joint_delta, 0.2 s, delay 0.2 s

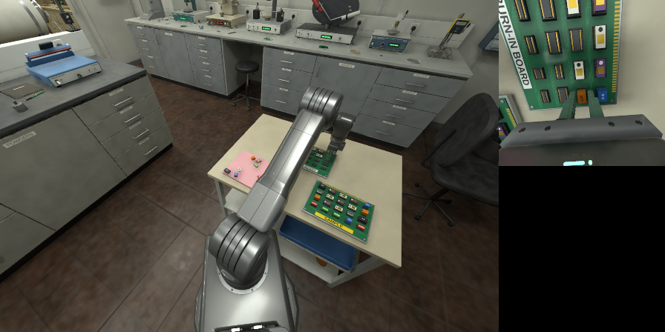R joints 40 71 44 0 65 -92, 550 -501 40, 0 0 -100, 79 -62 0, 22. Torso joints 408. Base. Camera -90 -10 737, 66 -6 -75, -9 -100 0

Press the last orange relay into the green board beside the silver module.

R499486505500509501500 B500500500
